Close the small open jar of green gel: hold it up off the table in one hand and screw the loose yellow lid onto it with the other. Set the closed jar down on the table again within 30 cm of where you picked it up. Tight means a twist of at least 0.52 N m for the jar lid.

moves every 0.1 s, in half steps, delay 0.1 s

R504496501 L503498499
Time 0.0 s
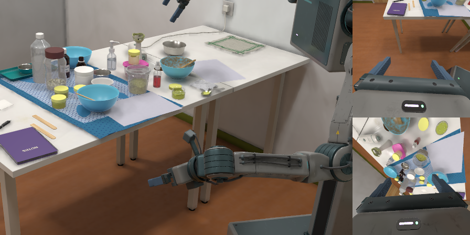C526 R498632757454587519529535411110e593586805 L505690536445560559576505565110e619670536

R506498499
R506504492496498499500e500502500
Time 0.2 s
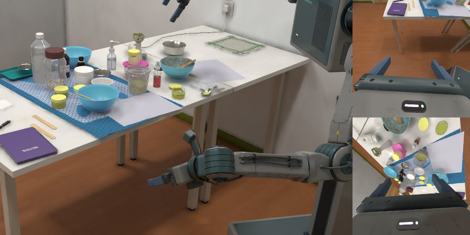C526 R498632757454587519529535411110e593585805 L505690536445560559576505565110e619670536

R506512477487498498500e502516501
R507520458475496498500e500524500
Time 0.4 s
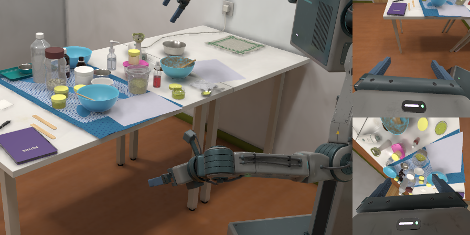C526 R498632756454587517530533410110e593584805 L505690536445560559576505565110e619670536

R508526438466496496500e501522503
R512532419455494496500e500526500 Le497500501
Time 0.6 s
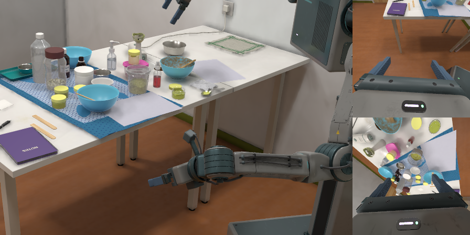C526 R498634752455589510531526408110e593587805 L505690536445560559576505565110e619670536

R514530401444494493500e500530500 Le497502501
R518526384432496493500e498542499
